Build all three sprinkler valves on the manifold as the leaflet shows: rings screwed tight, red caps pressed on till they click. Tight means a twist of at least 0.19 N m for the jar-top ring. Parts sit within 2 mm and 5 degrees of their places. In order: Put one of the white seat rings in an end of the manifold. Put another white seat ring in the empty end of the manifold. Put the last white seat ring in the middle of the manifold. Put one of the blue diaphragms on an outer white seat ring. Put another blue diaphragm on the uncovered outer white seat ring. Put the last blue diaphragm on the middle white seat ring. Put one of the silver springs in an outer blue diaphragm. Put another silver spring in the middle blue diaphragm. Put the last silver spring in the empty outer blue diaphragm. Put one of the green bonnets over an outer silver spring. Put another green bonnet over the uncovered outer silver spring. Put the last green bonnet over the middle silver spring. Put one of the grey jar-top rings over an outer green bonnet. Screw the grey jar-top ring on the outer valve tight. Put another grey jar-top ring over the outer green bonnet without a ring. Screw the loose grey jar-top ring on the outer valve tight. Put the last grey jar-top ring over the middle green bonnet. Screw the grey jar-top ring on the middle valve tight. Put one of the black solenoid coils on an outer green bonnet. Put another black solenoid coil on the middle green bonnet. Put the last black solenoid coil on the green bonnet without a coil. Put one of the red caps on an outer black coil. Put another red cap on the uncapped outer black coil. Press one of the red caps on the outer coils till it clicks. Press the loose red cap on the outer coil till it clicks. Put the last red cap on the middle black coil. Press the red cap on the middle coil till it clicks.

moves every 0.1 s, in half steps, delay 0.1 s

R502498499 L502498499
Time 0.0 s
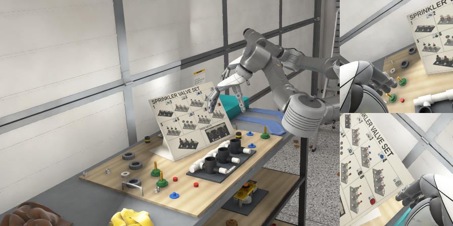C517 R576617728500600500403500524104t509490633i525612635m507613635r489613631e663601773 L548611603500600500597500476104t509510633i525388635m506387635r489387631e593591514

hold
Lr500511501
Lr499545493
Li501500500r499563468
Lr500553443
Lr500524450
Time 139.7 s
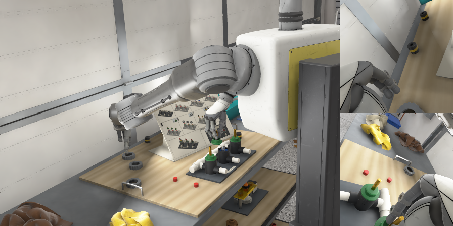C517 R540648630500600500411500453001t517542635i526560636m507559636r489544566e647582644 L439667661500600500511500401077t511496634i526403635m507402635r489457571e465591554

R519502495t499505498m500498499
R530508495502500501500t499504498
R532512496t499504499
R526518496t499505499
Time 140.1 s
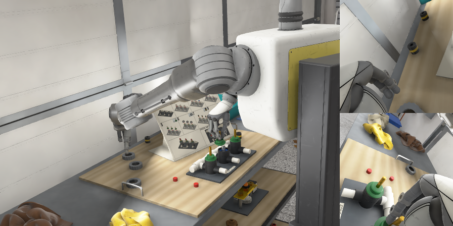C517 R544649630500600500411500453001t517542634i526560636m507559635r489544566e651582643 L439667661500600500511500401077t511496634i526403635m507402635r489457571e465591554

R514522497t499505499
R503522497t499505498
R499518497t499505498
R499514497t499505499
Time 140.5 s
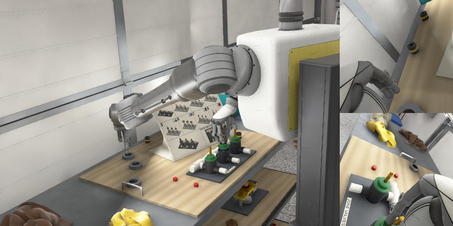C517 R546654630500600500411500453001t517542635i526560636m507558635r489544566e653584642 L439667661500600500511500401077t511496634i526403635m507402635r489457571e465592554

R502512496t499505499
R502508496t499505499
Rt499505498
Rt499505498
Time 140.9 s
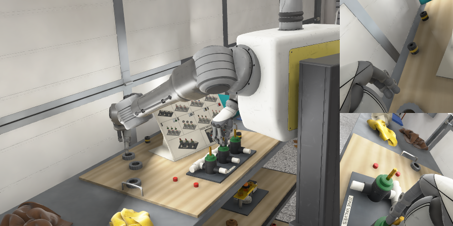C517 R547656630500600500412500453001t517541635i525559636m507558635r489544566e653585641 L440667661500600500511500401077t511496634i526403635m507402635r489457571e465591554

Rt499505498
Rt499505498
Rt499503500i500499500m500499500 L503502497t501497500i500503500m500504500
Rt500500501i500501500m500499500 L503514497t501495500i500505500m500505500
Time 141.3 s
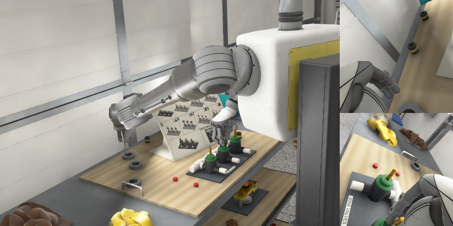C517 R546656630500600500412500453001t517541634i525559636m507558635r489544566e653585641 L439667661500600500511500401077t511496634i526403635m507402635r489457571e465591554

Rt500499500m500501500 L503524497i500505500m500505500
Ri500501500 L502530496t501495500i500505500m500505500
R501498498t500499499i500501500m500502500 L502528494t501496500i500505500m500505500
R501496498t500499500i500502500m500502500 L502520494t501496500i500505500m500505500
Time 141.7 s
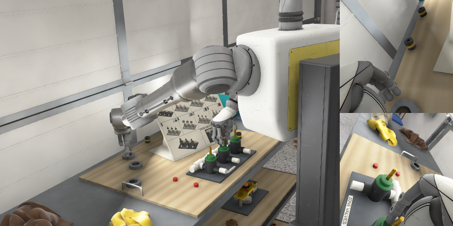C517 R546656630500600500411500453003t517540635i526560636m507559635r489544566e653585641 L440672661500600500511500401066t512491634i526408635m507408635r489457571e469593557

R501486498t499495500i500506500m500506500 L502510494t501496500i500505500m500505500
R501474498t499493500i500509500m500509500r500499503 Lt501496500i500505500m500505500
R501462498t499491500i500510500m500511500r500499504 Lt501496500i500505500m500505500
R500454496t498490500i500510500m500511500r500499504 Lt500501500i500501500m499500500
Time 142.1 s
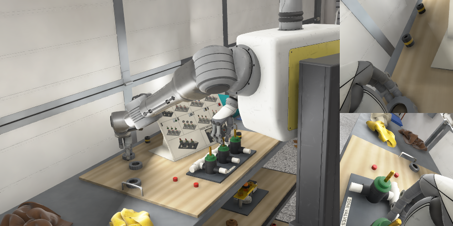C517 R547653630500600500411500454017t516535635i526568636m507567635r489544567e653584642 L440676661500600500511500401056t512487634i526415635m507414636r489457571e472594560

R499454502500502500500t498489500i500510500m500510500r500500503 Lt500492500i499503500m500503499r500500499
R500464511500508500500t498489499i500510500m500510500 Lt501484498i499506499m500506498r500500497
R497470527500516500500t498489499i500510500m500510500 Lt502478497i499509499m500510498
R496470546500526500500t498489500i500511500m500511500 Lt501479497i499510499r500500497
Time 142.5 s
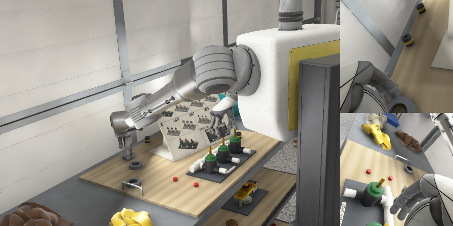C517 R547645632500600500410500457043t514522634i526581636m507580635r489543571e655580643 L439676661500600500511500401054t513485634i525416635m507415635r489457569e472594560

R495466563500538500500t498489500i500511500m500511500 Lt501479497i499512499m500512498r500500497
R495462574500546500500t498489500i500511500m500511500 Lt501479497r500500497
R497462573500546500500t499492500i500508500m500509500 L503488493t501479496i499511498r500500497
R496468566502538501500m500505500 L504476491t501479496r500499497
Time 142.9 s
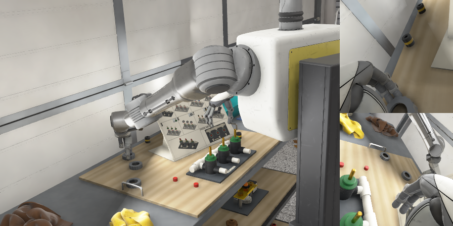C517 R546639644500600500402500479067t512509634i526593636m507593636r489543571e657577643 L439676661500600500511500401053t513485634i526417636m507415635r489457566e472594560

R496476550502528501500 L504458484501498498500t501478496m499511497r500499497
R497486533502518501500 L505440474501496498500t501478497r500499497
R497492516502510501500 L506422461500494500500t501478497r500499498e430480435
R498496504 L510404456500492500500t501478497
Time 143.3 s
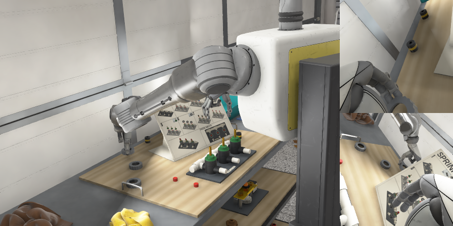C517 R545634656500600500400500502076t511505634i526597636m507597636r489543571e657576643 L440667658500600500513500401053t513485634i526417635m507416635r489455562e463593551

R500498500500502500500 L515400454501490498500t501478497m500510498r500498499
L516402457501490498500t501478497
R501498498 L518406462499490497500t501478497
L520406463499490497500t501478497
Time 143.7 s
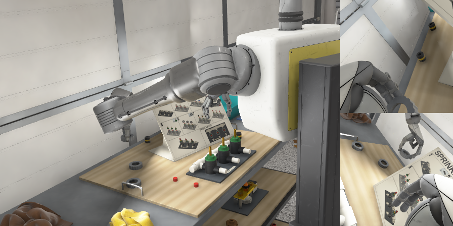C517 R545634656500600500400500503076t511505634i526597636m507597636r489543571e657577643 L442649651499600501520501402053t513485634i526417635m507416635r489454560e450588537

L523408466499490497500t501478497e473462478
L525412467498490499500t501478497
L525414472498490499500t501478497
L528418475499488497500t501478497
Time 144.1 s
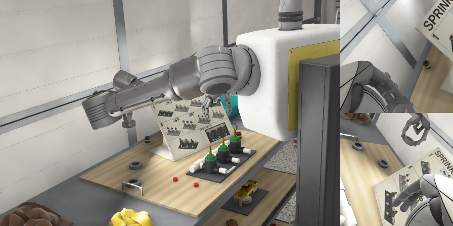C517 R545633656500600500400500503076t511505634i526597636m507597636r489543571e657576643 L447628643499600501528501404053t513485634i526417635m507416635r489453560e444581530

L531422478499488497500t501478497
L533424479498490499500t500478497
L536426483498490499500t500478496
L537430485498488499500t500478496e498468519
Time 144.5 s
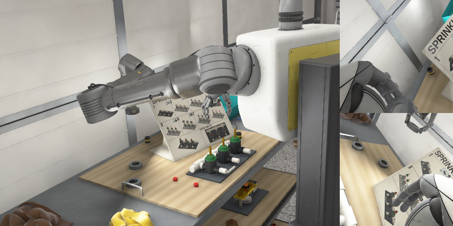C517 R545634656500600500400500503076t511505634i526597636m507597636r489543571e657576643 L452614639500600501535501406053t513485634i526417635m507416635r489453560e441575528

L538434488498488499500t500478496e500466522
L541438489498490499500t500478497
L544442493498490499500t500478497
L548444494498490499500t500478497
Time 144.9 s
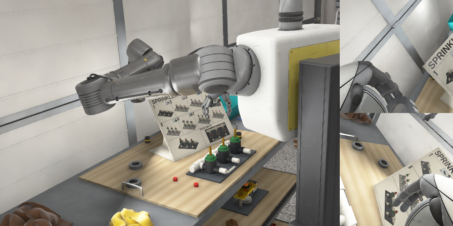C517 R545634656500600500400500503076t511505634i526597636m507597636r489543571e657577643 L461599636500600501543501410053t513485634i526417635m507416635r489453560e440569530

L551448498498490499500t500478496
L551456498498490499500t500478496
L553462499498490499500t500478496
L554468501500492500500t500478497
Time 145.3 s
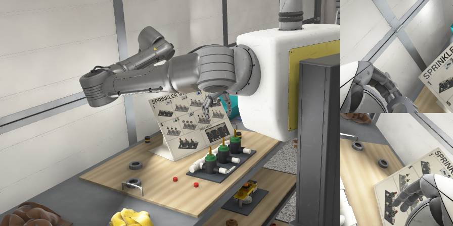C517 R545634656500600500400500503076t511505634i526597636m507597636r489543571e657576643 L471590636500600500550500414053t513485634i526417635m507416635r489453560e442565537

L556474502500492500500t500478497
L558480503500492500500t500478497
L559486504498492499500t500478496
L561494504498492499500t500478496
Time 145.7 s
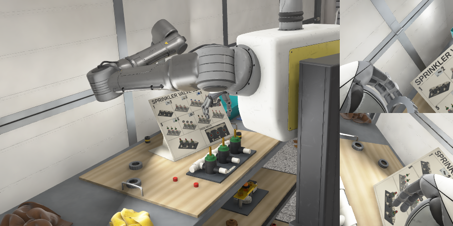C517 R545634656500600500400500503076t511505634i526597636m507597636r489543571e657576643 L481585637500600501555500416053t513485634i526417635m507416635r489453560e446563545

L562502502500494500500t500478496e528498540
L565512500500494500500t499478497e524480536
L562518498500494500500t499478497e521474533
L556522496500496500500t499478497e519478528
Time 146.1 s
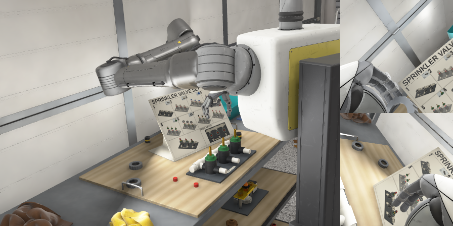C517 R545634656500600500400500503076t511505634i526597636m507597636r489543571e657576643 L494586638500600500559500419053t513485634i526417635m507416635r489453560e452561553

L553528492500496500500t499478496e520486526
L550534489500496500500t499478496e517500520
L547540485500496500500t499478496e516506518
L545544482501496498500t499478496e516498518
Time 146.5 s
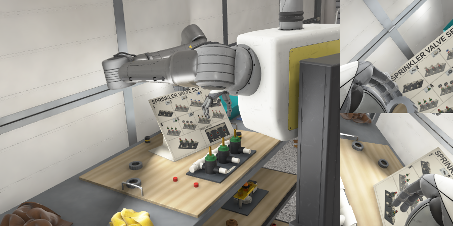C517 R545634656500600500400500503076t511505634i526597636m507597636r489543571e657576643 L506592637499600500562500422053t513485634i526417635m507416635r489453560e456559558

L542548477501496498500t499478496e515504515
L540552472498496499500t499478496e511504511
L536554467498496499500t499478497e512504512
L532556466500496500500t499478497e510520507
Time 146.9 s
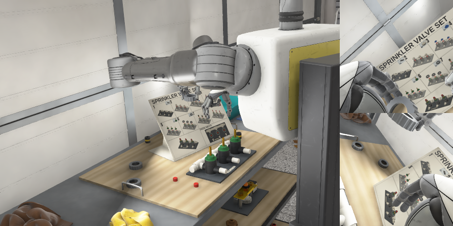C517 R545633656500600500400500503076t511505634i526597636m507597636r489543571e657576643 L516604632500600500565500424053t513485634i526417635m507416635r489453560e459559562

L528560460500496500500t499478496e510538502
L526562454498496499500t499478496e509524504
L517548464t499478496e505502504
L509524480501498498500t499478496e503494503
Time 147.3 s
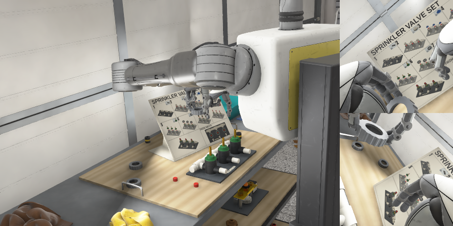C517 R545634656500600500400500503076t511505634i526597636m507597636r489543571e657576643 L522617625500600500567500426053t513485634i526417635m507416635r489453560e461564563

Lt499478496e500498500
Lt499478496
Lt499478497
Lt498478497
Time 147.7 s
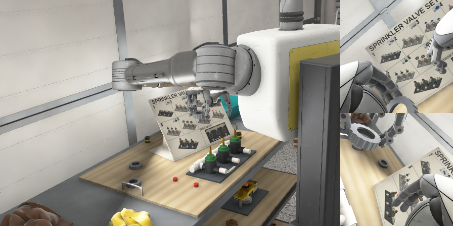C517 R545634656500600500400500503076t511505634i526597636m507597636r489543571e657577643 L523619623500600500567500426053t513485634i526417635m507416635r489453560e461563563

Lt498478496
L495498496t498478496
L493500497t498478496
Lt498478496
Lt498478496
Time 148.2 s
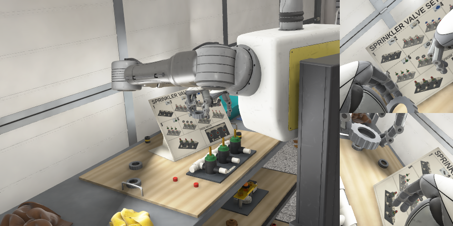C517 R545634656500600500400500503076t511505634i526597636m507597636r489543571e657577643 L522619623500600500567500426053t513485634i526417635m507416635r489453560e460563562

Lt498478496
Lt498478496
L503510488499498502500t498478496
L510536467499496502500t498478496
L515562450500496500500t498478496
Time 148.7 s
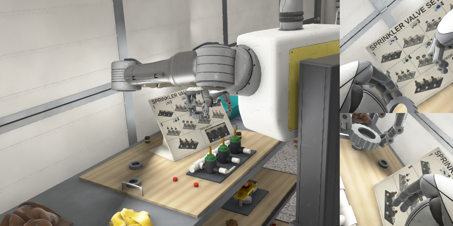C517 R545634656500600500400500503076t511505634i526597636m507597636r489543571e657577643 L522619623500600500567500426053t513485634i526417635m507416635r489453560e460564562

L512574442500494500500t498478496
L508570445500494500500t498478496e503552484
L506560455500494500500t498478496e504540486
L503548467t498478496e503532488
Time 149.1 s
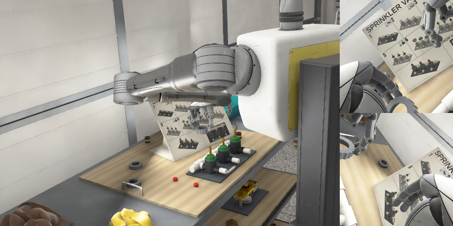C517 R545634656500600500400500503076t511505634i526597636m507597636r489543571e657577643 L524632614500600500570500429053t513485634i526417635m507416635r489453560e461575560

L500538480500496500500t498478496e502526490
L498526488t498479496
L500510496t497478496
Lt497478496
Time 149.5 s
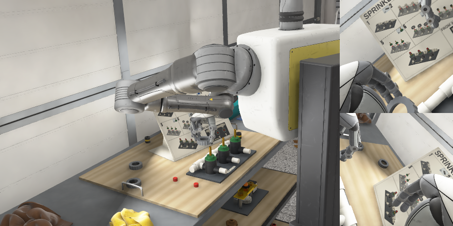C517 R545634656500600500400500503076t511505634i526597636m507597636r489543571e657576643 L525642608500600500573500431053t513485634i526417635m507416635r489453560e462580558

Lt497478497
L500498496t497478497
L504502495t497478496m500510497
L518508494t497478496
L526516496t497478496
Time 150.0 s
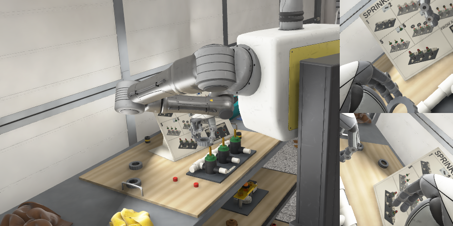C517 R545634656500600500400500503076t511505634i526597636m507597636r489543571e657576643 L525642608500600500572500431053t513485634i526417635m507416635r489453560e462581558

L526528496t497478497
L517538496t497478496m500510498
L508542497t497478496e512520498
L502542496t497478496e506516496
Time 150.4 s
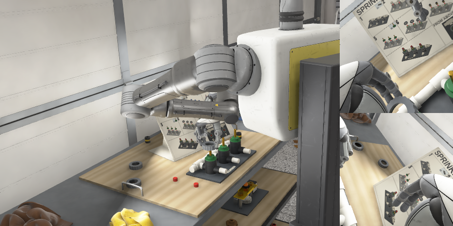C517 R545634656500600500400500503076t511505634i526597636m507597636r489543571e657576643 L530647608500600500572500431053t513485634i526417635m507416635r489453560e467586559

L500534496t497478496e504514495
L500528496t497478496e502514494
L499518497t497478496e502508496
L499514497t497478496
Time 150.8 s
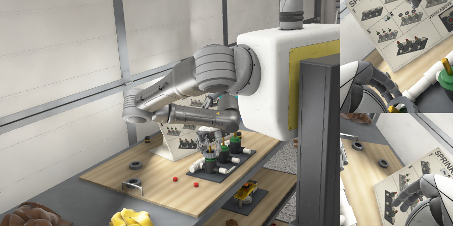C517 R545634656500600500400500503076t511505634i526597636m507597636r489543571e657576643 L530656607500600500572500431053t513485634i526417635m507416635r489453560e468589559

L499514497t497478496
L499512497t497478496
Lt497478496
Lt497479497
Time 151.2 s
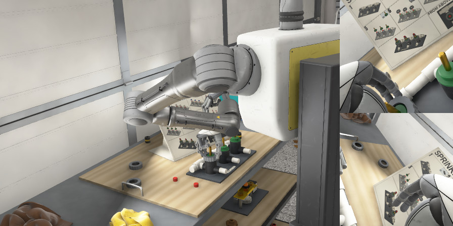C517 R545634656500600500400500503076t511505634i526597636m507597636r489543571e657576643 L530660608500600500572500431053t513485634i526417635m507415635r489453560e468591558

Lt497479497
Lt497479497
L500500496500504500500t497479497
L500500496500512500500t497479496
L502500496500524500500t497479496
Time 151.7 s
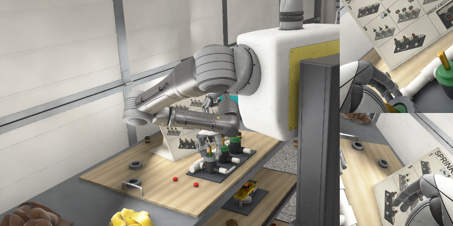C517 R545634656500600500400500503076t511505634i526597636m507597636r489543571e657576643 L530660608499600500571500430053t513485634i526417635m507415635r489453560e468591558

L502500496501538498500t496479496e472466495
L502500496501556498500t496479497
L502500496501574498500t496479497
L502500496500588500500t496479497e447432477
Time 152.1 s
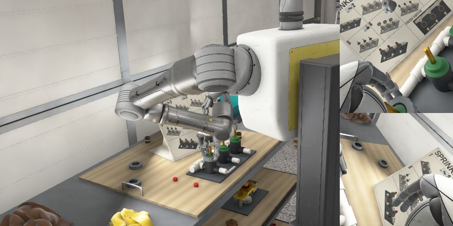C517 R545634656500600500400500503076t511505634i526597636m507597636r489543571e657576643 L530660608500600500551500414053t513485634i526417635m507415635r489453560e463585557

L500500496500594500500t496479497
L500498496499588497500t496479496e459432478
L500498496499572497500t496479496
L500500496499556497500t496479496
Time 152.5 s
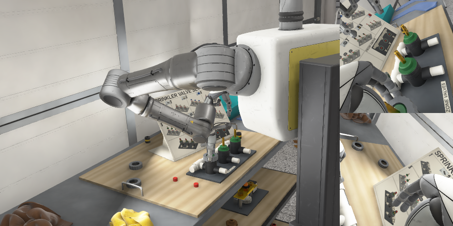C517 R545634656500600500400500503076t511505634i526597636m507597636r489543571e657576643 L530660607499600500484500401053t513485634i526417635m507415635r489453560e454571553

L500498496499538497500t496479497
L502498496499522497500t496479497e498480504
Lt496479497
Lt496479496
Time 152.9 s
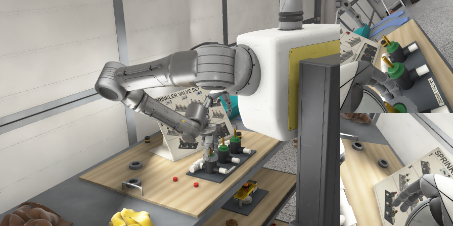C517 R545634656500600500400500503076t511505634i526597636m507597636r489543571e657576643 L530660607500600500460500408053t513485634i526417635m507415635r489453560e451565552

Lt496479496
Lt496479496
L502500496500500500500t496479496e497514492
Lt496479497e489546469
Lt496479496e485574448
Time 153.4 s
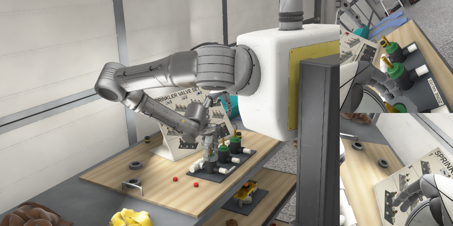C517 R545634656500600500400500503076t511505634i526597636m507597636r489543571e657576643 L530660607500600500460500408053t513485634i526417635m507415635r489453560e451565551

Lt496479496e488592436
Lt496479496e496598433
Lt496479496e507602433
Lt495479497e517606434
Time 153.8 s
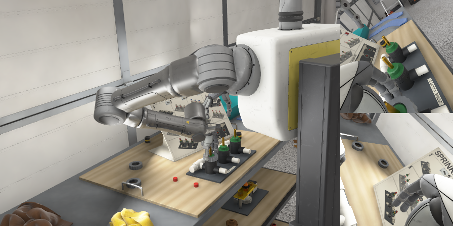C517 R545633656500600500400500503076t511505634i526597636m507597636r489543571e657576643 L530660607500600500460500408053t513485634i526417635m507415635r489453560e449582539

Lt495479497e528608434
Lt495479496e540608437
Lt495479496e553608438
Lt495479496e567608439
